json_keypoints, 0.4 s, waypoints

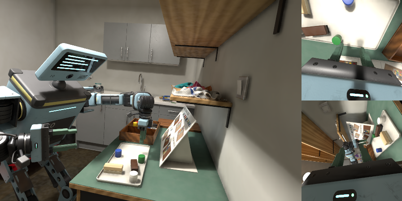R 506 -230 1012, 60 80 1, 1 0 -100, 44. L 609 150 908, -1 0 -100, -24 97 1, 51. Base. Camera 959 -644 1259, -37 92 -15, 92 39 9
{"right": {"points": [433.8, -325.6, 1011.4, 506.1, -230.1, 1044.4, 506.4, -229.9, 980.0]}, "left": {"points": [610.6, 149.3, 1027.5, 600.4, 183.9, 907.7, 617.5, 115.4, 907.3]}, "base": [0.0, 0.0, 0.000]}

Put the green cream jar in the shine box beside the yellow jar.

{"right": {"points": [433.8, -325.9, 1011.4, 506.0, -230.3, 1044.4, 506.3, -230.0, 980.0]}, "left": {"points": [636.6, 98.7, 1004.5, 628.1, 133.3, 884.6, 643.9, 64.6, 884.4]}}
